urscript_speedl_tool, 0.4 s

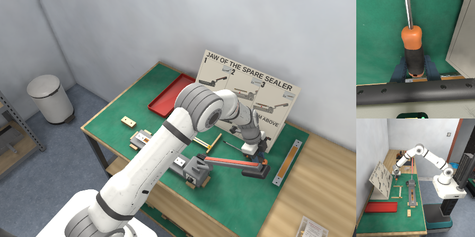R 302 953 532, 34 90 -27, 61 0 79, 32. Base. Camera 978, -2 78 62, 100 3 0

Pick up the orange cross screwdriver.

speedl(in_tool([-0.006, 0.004, -0.082, -0.04, -0.07, -0.09]), a=5)
rq_move(255)
set_base([0.000, 0.000, 0.000])
